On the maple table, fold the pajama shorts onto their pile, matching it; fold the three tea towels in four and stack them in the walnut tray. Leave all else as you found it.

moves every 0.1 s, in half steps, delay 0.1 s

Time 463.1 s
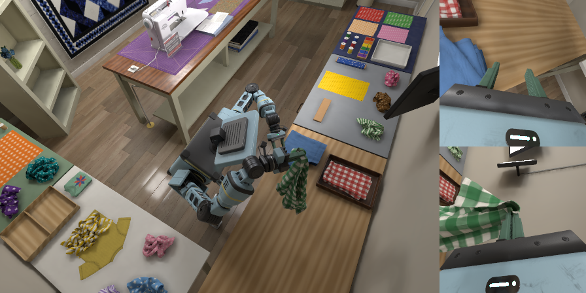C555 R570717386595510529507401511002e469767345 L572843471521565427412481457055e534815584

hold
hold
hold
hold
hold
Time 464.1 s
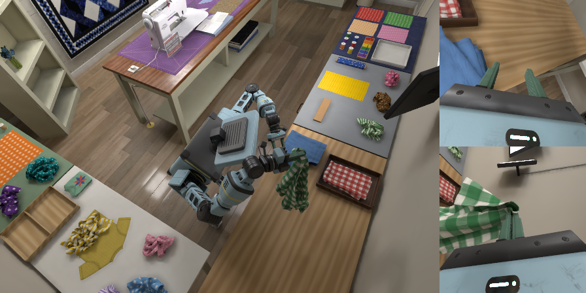C555 R570717386595510529507401511002e469767345 L572843471521565427412481457055e534815584

hold
hold
hold
hold
hold
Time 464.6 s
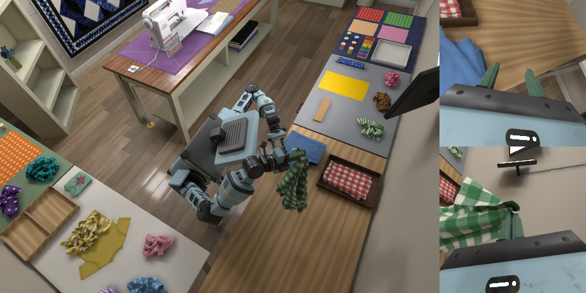C555 R570717386595510529507401511002e469767345 L572843471521565427412481457055e534815584

hold
hold
hold
hold
hold
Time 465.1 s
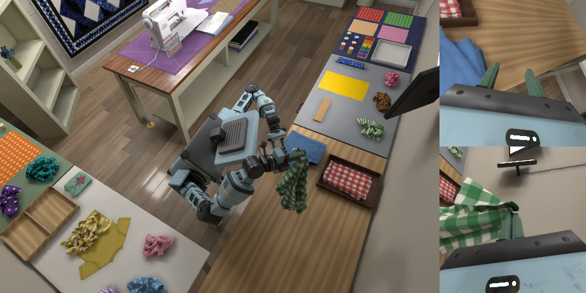C555 R570717386595510529507401511002e469767345 L572843471521565427412481457055e534815584

hold
hold
hold
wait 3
L500498498498500502500
L501494496497498505500
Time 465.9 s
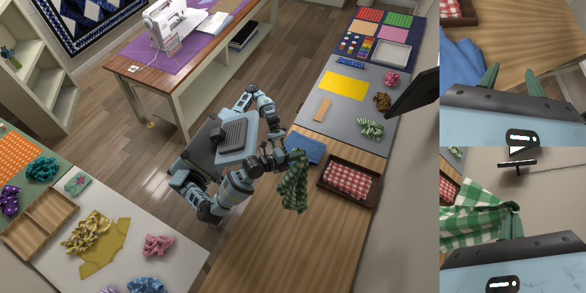C555 R570717386595510529507401511002e469767345 L572843471521565427412481457055e534815584

L501488494495498507500
L503484491491498509500
L502480489488496514500
L504476485486496516500
L503470483485496521500
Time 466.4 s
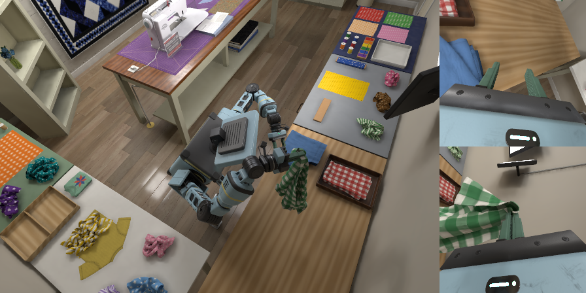C555 R570717386595510529507401511002e469767345 L573839469517561423415469457055e535815583

L505466481483494523500
L505464479482494525500
L505462479482494527497
L505460479480496527500
L504458477480496529500
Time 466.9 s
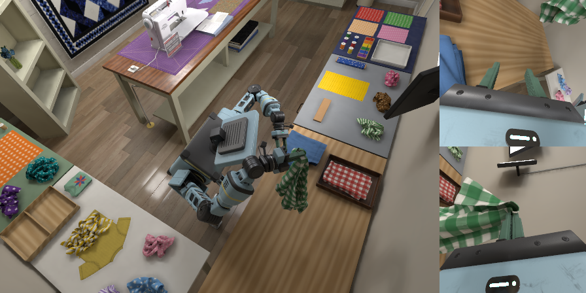C555 R570717386595510528507401511002e469767345 L574829464508551414428444460052e539815580

L506456475481496531500
L506456475479496534500
L504456477479496534500
L506454477481498533500
L506454477481500531500
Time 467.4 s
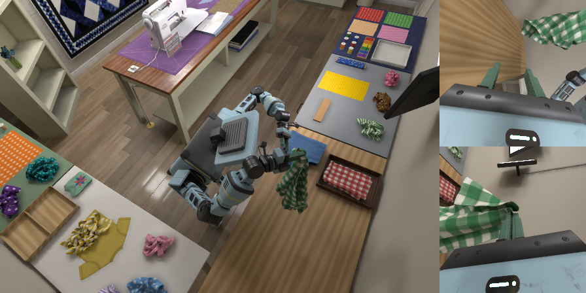C555 R570717386595510528507401511002e469767345 L575817457498535406450418470052e545816576

L504456477483500531500
L505458479483500531500
L507460481483500531500
L505464481486502529500
L505466483488502526500
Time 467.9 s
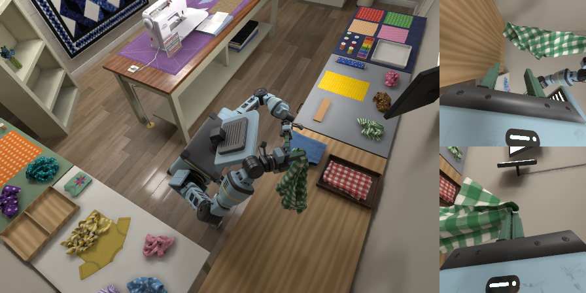C555 R570717386595510528507401511002e469767345 L577806452490518402477404485052e550818571

L504468485487502522500
L504472485489502520500e513496490
L502476488491502518500
L503480491492502513500
L501488494495500509500
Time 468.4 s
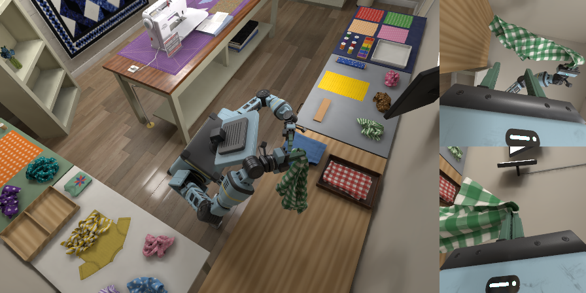C555 R570717386595510528507401511002e469767345 L578798448485506401496400495052e554818568

L501492496497500507500
hold
hold
hold
hold
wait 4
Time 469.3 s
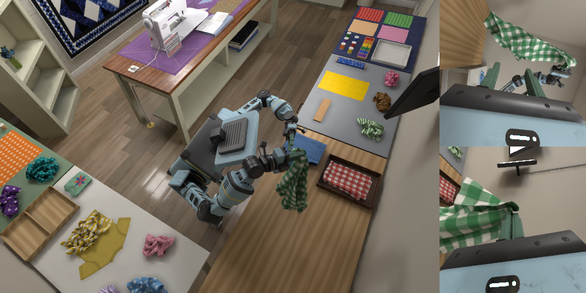C555 R570717386595510529507401511002e469767345 L578797447485503401500400497052e554818568

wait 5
L500500500500502498500e502510498
R498500500500498500500 L500502498497502494500e505514493
R498502500500496500500 L503506495496504488500e505514495
R498502500498496502500 L503506493494506485500
R496500503498494502500 L503508491491508481500e513524482
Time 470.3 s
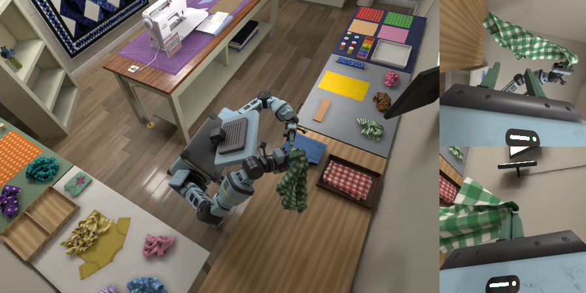C555 R569717386595511530507401511002e469767345 L578797446483502402494400499052e555820567

R495500505498492502500 L502510489490508477500e513534482
R496504503500490502500 L504512487488508476500e515538477
R496504501498490502500 L504512487486510474500e516544471
R494504503498490500500 L504512485483510472500e515550467
R493504505498488500500 L506514485483510470500e514554463
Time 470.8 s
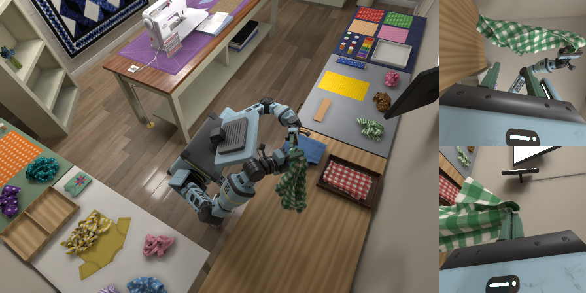C555 R568718387591513538508401513002e470768344 L579801443473495404470406513052e559832559

R494504503500488502500 L504514485481508471500e513558457
R494502503500486502500 L504512485481508471500e511560456
R492504503498486500500 L503512483481508471500e508560450
R493504505498486500500 L503512483479506473500e506558446
R492502503500486500500 L503510483480506475500e502556447
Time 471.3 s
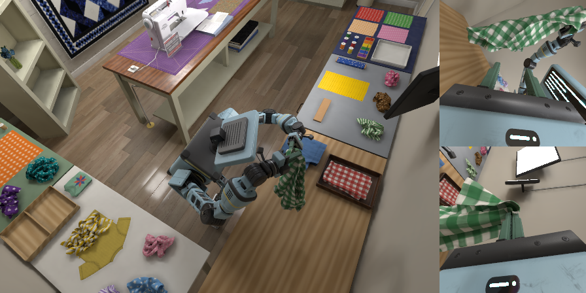C555 R566719388586514548508401515002e472771344 L580804439464488407449420530052e562844549

R494506503500486500500 L504510485480506477500e502552447
R493502505500488500500 L503508483482504479500e500540451
R493504505502488500500 L501508482483504480500e501532455
R491502506502488498500 L499508478481504481500e501526455
R494504501502488498500 L498510474478504479500
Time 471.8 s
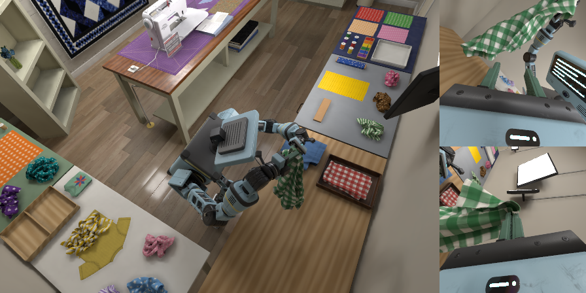C555 R564720389580514558506401515002e474773344 L581806435457479412436438546052e562856536

R492500501502488498500 L496508472476506479500
R494504503500488498500 L495510470477504481500
R494502503500490498500 L497508470477502481500
R494500503502492498500 L497508470475502482500
R496500503502494498500 L495508468475502484500
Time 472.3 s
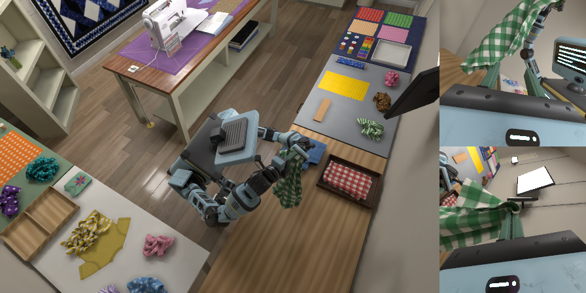C555 R563720389574512567503401514002e476776343 L580809427449469420428463559052e562864521

R498502500 L495508466475502486500
R498502500500496500500 L495506470475500486500
L496506472478500487500
L496506474480500489500
L496504476480498491500
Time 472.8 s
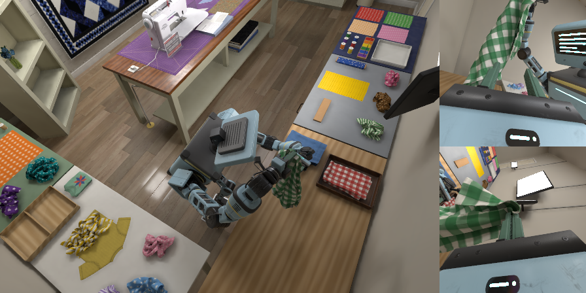C555 R562721390571511569502401514002e477777343 L579811418443458429426489566052e559868504

L497504480483498493500
L497504484487498496500e495502481
L498502488491498497500
L499502492495500497500
L499500496498500498500
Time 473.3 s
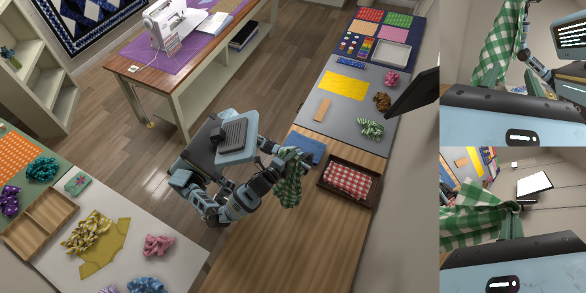C555 R562721390572511569502401514002e477777343 L578812414442453433425500566052e557869498

hold
hold
hold
hold
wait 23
L498500500500500500495
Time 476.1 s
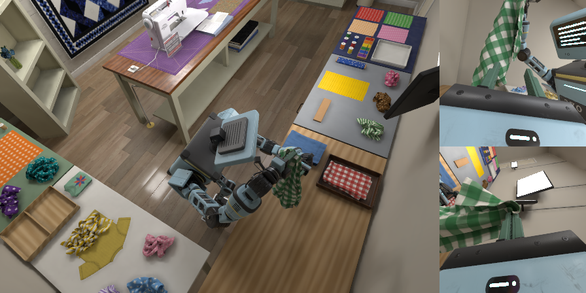C555 R562721390572511569502401514002e477777343 L578812414442453433424500565052e557869498

L493496493
L485494484500500500494
L476490474
L468486465500500500497
L466484463
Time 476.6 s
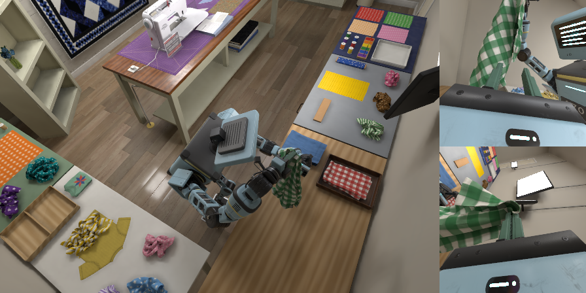C555 R562721390572511569502401514002e477777343 L575811411442453433424500565041e556869496

L468484467
L473484470
L476484474
L478484477e502494489
L478484479
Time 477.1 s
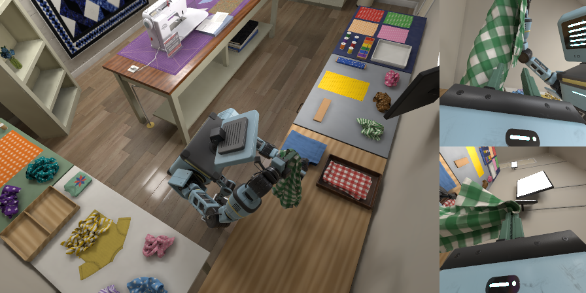C555 R562721390572511569502401514002e477777343 L567806402442453433424500566038e555869491

L481486481
L483486482500500500497
L488490486500500500497
L493494491
L497498496
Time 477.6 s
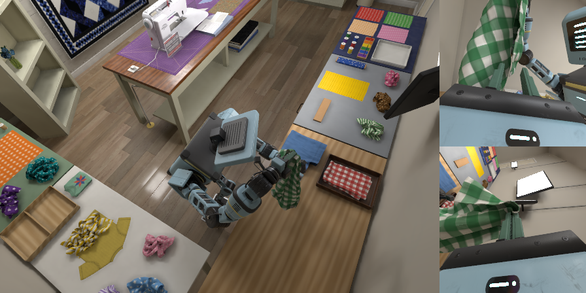C555 R562721390572511569502401514002e477777343 L562802397442453433425500566035e555868487

hold
L500500500
hold
hold
hold
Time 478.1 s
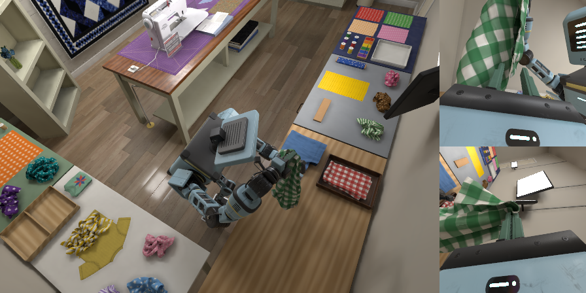C555 R562721390572511569502401514002e477777343 L562802397442453433424500566035e555868487

hold
hold
hold
hold
hold
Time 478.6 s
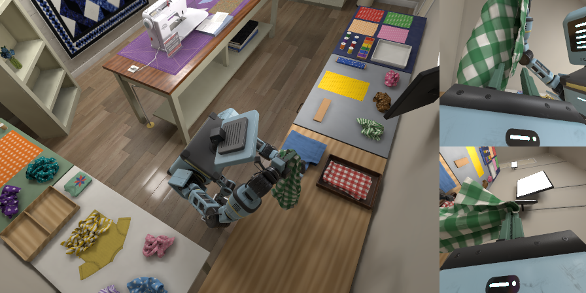C555 R562721390572511569502401514002e477777343 L562802397442453433425500566035e555868487

hold
hold
hold
hold
hold
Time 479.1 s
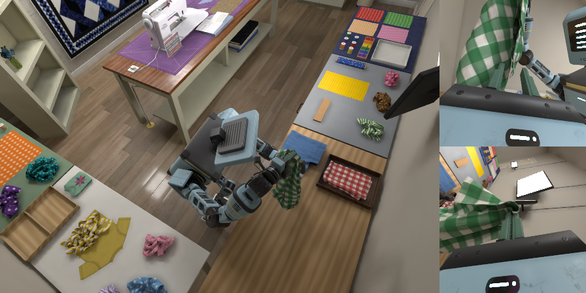C555 R562721390572511569502401514002e477777343 L562802397442453433424500566035e555868487

hold
hold
hold
hold
hold
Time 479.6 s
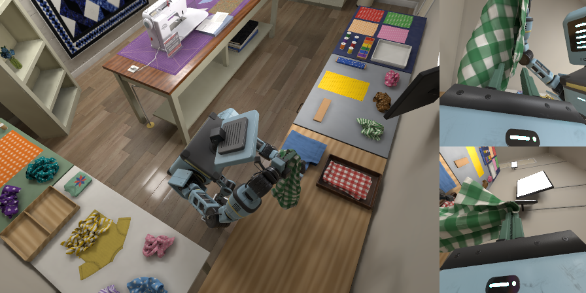C555 R562721390572511569502401514002e477777343 L562802397442453433424500566035e555868487

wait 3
L498500498500500500492
L495500495500500500475
L495498493
L495498493500500500483
L495500495
L495500495
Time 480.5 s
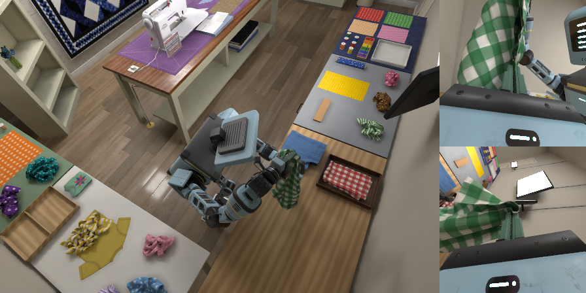C555 R562721390572511569502401514002e477777343 L561802395442453433424500566002e555868486

hold
hold
hold
hold
hold
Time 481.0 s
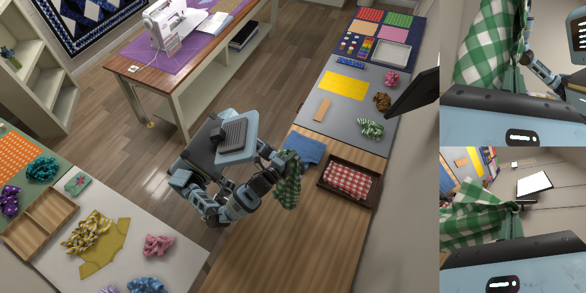C555 R562721390572511569502401514002e477777343 L560802395442453433424500566002e554868486

hold
hold
L503496504502500500500
L506490509504500501500
L510480515508498501500
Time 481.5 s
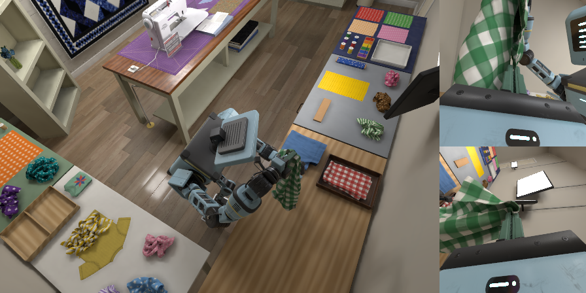C555 R562721390572511569502401514002e477777343 L560802395442453433424499566002e555868486

L515472520512498502500
L520464525517498503500
L525458528521496503500e541458544
L527452530523494504500e544448550
L527450532523494506500e540444550
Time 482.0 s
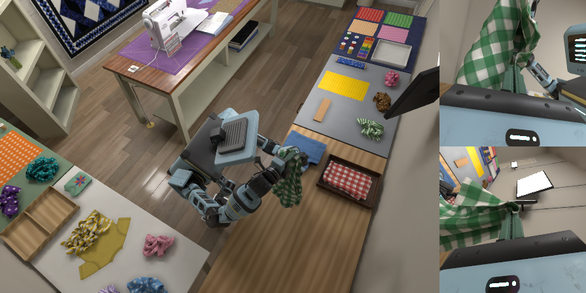C555 R562721390572511569502401514002e477777343 L565793400445462426423490563002e562861494

L527446532524492508500
L527446532524492510500
L527446530522490511500
L526448526520490511500
L522452521520490513500
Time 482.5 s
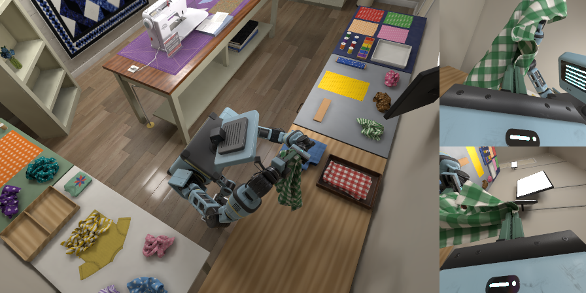C555 R562721390572511569502401514002e477777343 L573778410454476414420469551002e573842508

L517454518520490513500
L514458512518490513500
L513458508517490516500e509442529
L511458506517490518500
L511456508519488519500
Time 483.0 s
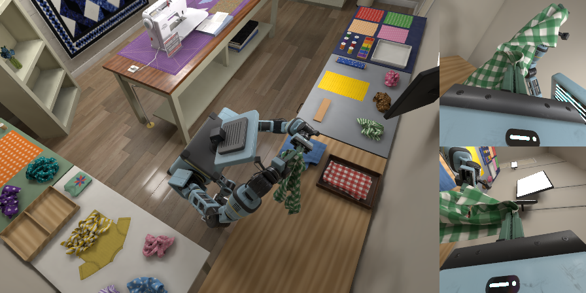C555 R562721390572511569502401514002e477777343 L577766413465486407422450537002e576826516

L511456508520486521500
L511454508518486521500
L511452508518486523500
L511452506516484526500
L511452506514482526500
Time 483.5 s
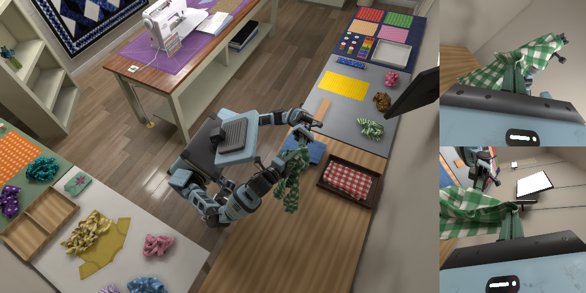C555 R562721390572511569502401514002e477777343 L580753415478497402430430518002e576809520

L511452506512482526500
L509452507512482526500
L511454506511480529500e485442510
L509456507508480527500e483444511
L509456507506482525500e483448507
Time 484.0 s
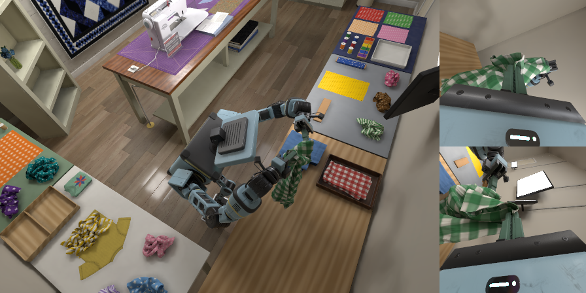C555 R562721390572511569502401514002e477777343 L583742417493504400447415500002e573797522

L509458505504482526500
L509460503502482524500
L509464503501484522500
L507466505499484520500
L507470505499486518500
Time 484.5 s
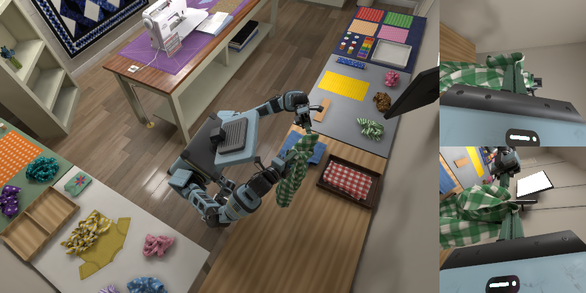C555 R562721390572511569502401514002e477777343 L585731418508508401468406490002e569784522

L505474503498488514500
L504478501498490512500
L504482501498492511500
L502488502499494506500
L502494502501496504500
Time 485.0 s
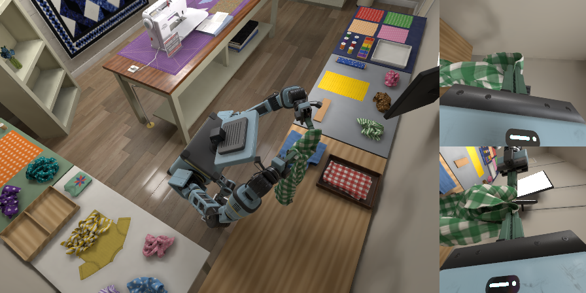C555 R562721390572511569502401514002e477777343 L587724419518508402483402488002e566778522

hold
hold
L500500500
hold
hold
